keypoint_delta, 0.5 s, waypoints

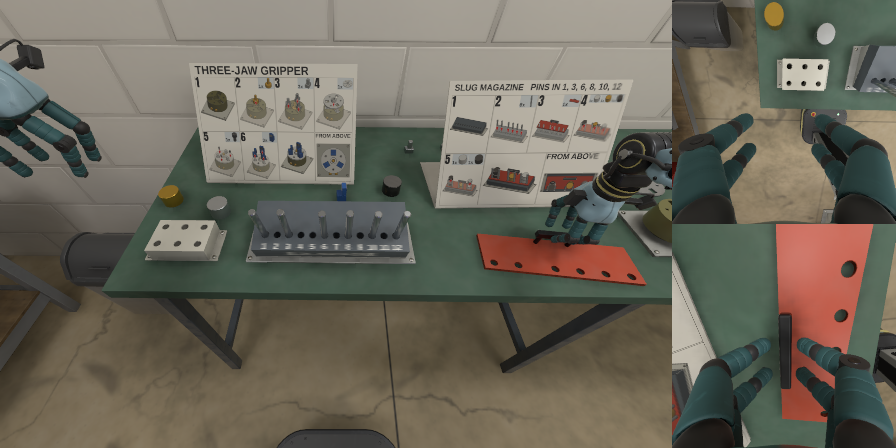R 503 496 395, 1 100 9, -13 9 -99, 26, tips 19 -21 131, 19 21 131, -19 21 131, -19 -21 131. L -412 263 342, 0 100 1, 100 0 0, 63, tips 18 40 131, 19 -40 131, -19 -40 131, -19 40 131. Base. Head 0 50. Camera 553, 0 77 64, 100 0 0

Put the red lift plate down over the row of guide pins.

R500511499502500506500501497t500500500i500500500m500500500r500500500 L500500500504500499495500499t500500500i500499500m500499500r500501500 B500500500
